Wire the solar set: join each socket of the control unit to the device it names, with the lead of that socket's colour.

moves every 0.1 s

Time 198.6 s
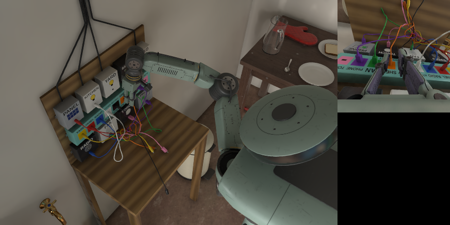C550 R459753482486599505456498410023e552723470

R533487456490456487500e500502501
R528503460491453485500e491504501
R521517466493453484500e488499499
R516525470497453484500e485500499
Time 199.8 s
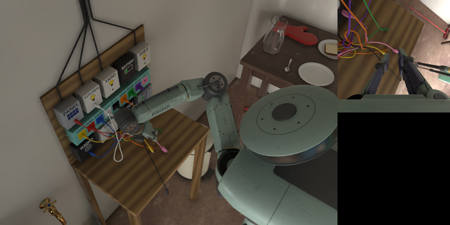C550 R480774447529586541596474486023e540719467

R506524479515455492500e487498496
R503528482515456495500e490501498
R498532488513459498500e494504500
R492537504507474499500
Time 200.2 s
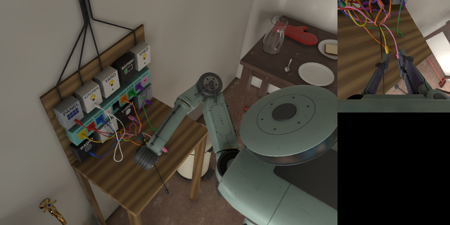C550 R481784440505574567588464532023e535719466

R488539519502490500500
R490534524
R494524518
R498512510
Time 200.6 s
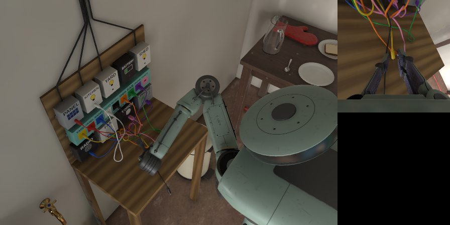C550 R477799447494571570581462544023e536726469

hold
hold
hold
hold
